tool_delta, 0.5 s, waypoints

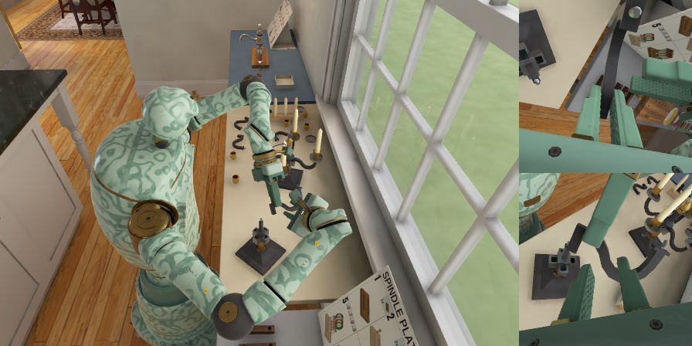R 94 721 632, -35 57 74, 53 -53 66, 26. L 51 725 664, 25 83 -51, 35 -56 -75, 12. Base. Camera 1023, 0 68 74, 100 0 0

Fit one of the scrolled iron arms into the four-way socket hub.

R513476427515475525500 L476497521520495539488
